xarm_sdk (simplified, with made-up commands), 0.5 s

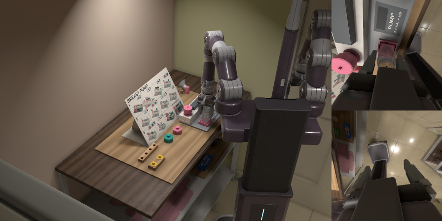R 288 -199 1140, 0 0 -100, 0 -100 0, 94. L 375 266 941, 1 -1 -100, -46 -89 1, 57. Base. Camera -1429 407 2250, 81 4 -58, 5 -100 0
right.set_servo_cartesian([288.5, -199.2, 1139.8, -180.0, 0.1, 0.0])
right.set_gripper_position(850)
left.set_servo_cartesian([374.5, 266.5, 941.4, 179.5, -0.6, -27.6])
left.set_gripper_position(512)
base.move(0.0, 0.0, 0.0)

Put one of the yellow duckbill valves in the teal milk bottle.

right.set_servo_cartesian([288.8, -198.9, 1139.7, -180.0, 0.1, 0.0])
left.set_servo_cartesian([374.8, 266.2, 959.0, 179.9, -0.3, -27.6])
base.move(0.1, 0.0, 0.0)
